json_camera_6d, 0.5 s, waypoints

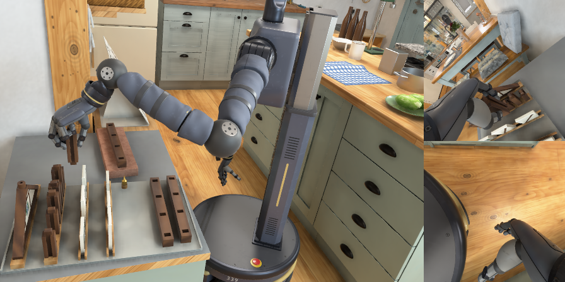R 103 217 1974, 51 85 12, -68 31 67, 96, tips 15 -12 123, 21 106 124, 4 106 125, -13 107 122, -28 104 102. L -367 4 957, -12 87 47, 95 -5 32, 20, tips 15 -29 124, 24 -64 125, 7 -65 125, -10 -43 56, -22 -41 51. Base. Camera 1413, 12 -87 -48
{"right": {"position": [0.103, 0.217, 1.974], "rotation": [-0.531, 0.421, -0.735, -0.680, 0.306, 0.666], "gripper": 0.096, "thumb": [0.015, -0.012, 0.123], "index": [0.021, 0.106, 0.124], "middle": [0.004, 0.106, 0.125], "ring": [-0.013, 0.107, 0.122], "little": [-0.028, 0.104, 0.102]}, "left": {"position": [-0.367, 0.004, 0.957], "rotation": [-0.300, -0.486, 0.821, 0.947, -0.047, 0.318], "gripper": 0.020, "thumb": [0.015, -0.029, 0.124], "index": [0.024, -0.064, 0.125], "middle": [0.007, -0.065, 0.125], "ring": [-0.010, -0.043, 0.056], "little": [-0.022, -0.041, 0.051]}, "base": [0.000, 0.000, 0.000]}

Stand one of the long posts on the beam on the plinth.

{"right": {"position": [0.103, 0.217, 1.974], "rotation": [-0.532, 0.421, -0.735, -0.679, 0.306, 0.667], "gripper": 0.096, "thumb": [0.015, -0.012, 0.123], "index": [0.021, 0.106, 0.124], "middle": [0.004, 0.106, 0.125], "ring": [-0.013, 0.107, 0.122], "little": [-0.028, 0.104, 0.102]}, "left": {"position": [-0.370, -0.069, 1.135], "rotation": [-0.328, -0.483, 0.811, 0.937, -0.058, 0.345], "gripper": 0.006, "thumb": [0.018, -0.054, 0.115], "index": [0.022, -0.052, 0.122], "middle": [0.006, -0.054, 0.121], "ring": [-0.010, -0.043, 0.056], "little": [-0.021, -0.042, 0.052]}, "base": [0.000, 0.000, 0.000]}
